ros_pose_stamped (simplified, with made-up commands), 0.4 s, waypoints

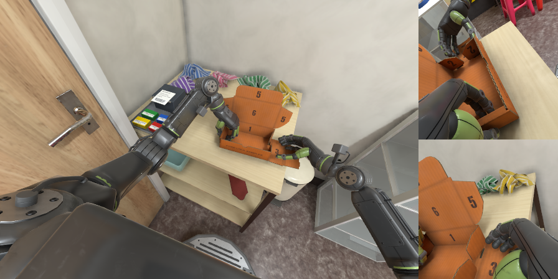R 520 -106 840, 3 86 -50, 100 -3 1, 65, tips 15 6 125, 21 87 126, 4 87 125, -12 88 121, -26 80 110. L 512 112 820, -9 8 -99, -4 100 9, 11, tips 14 -31 124, 22 -57 123, 6 -57 122, -9 -43 52, -22 -42 51. Base. Camera 89 25 1335, 59 22 -78, 35 -94 0
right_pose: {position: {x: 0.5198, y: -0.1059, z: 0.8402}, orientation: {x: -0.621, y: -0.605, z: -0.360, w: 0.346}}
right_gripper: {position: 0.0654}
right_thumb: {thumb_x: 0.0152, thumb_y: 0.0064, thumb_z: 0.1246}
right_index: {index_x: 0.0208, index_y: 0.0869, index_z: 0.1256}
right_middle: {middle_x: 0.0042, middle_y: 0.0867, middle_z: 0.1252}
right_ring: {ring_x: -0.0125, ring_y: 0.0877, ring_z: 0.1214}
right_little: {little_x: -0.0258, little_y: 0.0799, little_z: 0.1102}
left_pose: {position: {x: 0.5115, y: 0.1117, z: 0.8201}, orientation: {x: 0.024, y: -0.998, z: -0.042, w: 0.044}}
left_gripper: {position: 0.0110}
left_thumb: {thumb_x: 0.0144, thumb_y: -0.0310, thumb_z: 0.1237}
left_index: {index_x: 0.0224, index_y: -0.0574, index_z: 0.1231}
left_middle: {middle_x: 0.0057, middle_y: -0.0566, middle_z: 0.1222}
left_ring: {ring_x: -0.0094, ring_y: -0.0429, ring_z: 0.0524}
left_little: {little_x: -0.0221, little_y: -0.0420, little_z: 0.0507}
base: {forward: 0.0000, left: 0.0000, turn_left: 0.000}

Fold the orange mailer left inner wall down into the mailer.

right_pose: {position: {x: 0.5202, y: -0.1059, z: 0.8400}, orientation: {x: -0.620, y: -0.605, z: -0.361, w: 0.346}}
right_index: {index_x: 0.0207, index_y: 0.0872, index_z: 0.1256}
right_middle: {middle_x: 0.0043, middle_y: 0.0869, middle_z: 0.1252}
right_ring: {ring_x: -0.0125, ring_y: 0.0875, ring_z: 0.1214}
right_little: {little_x: -0.0279, little_y: 0.0789, little_z: 0.1103}
left_pose: {position: {x: 0.5132, y: 0.1112, z: 0.8190}, orientation: {x: 0.024, y: -0.998, z: -0.041, w: 0.045}}
left_gripper: {position: 0.0000}
left_thumb: {thumb_x: 0.0165, thumb_y: -0.0446, thumb_z: 0.1199}
left_index: {index_x: 0.0224, index_y: -0.0582, index_z: 0.1238}
left_middle: {middle_x: 0.0061, middle_y: -0.0573, middle_z: 0.1223}
left_ring: {ring_x: -0.0100, ring_y: -0.0426, ring_z: 0.0560}
left_little: {little_x: -0.0217, little_y: -0.0420, little_z: 0.0509}
base: {forward: 0.0000, left: -0.0001, turn_left: 0.000}
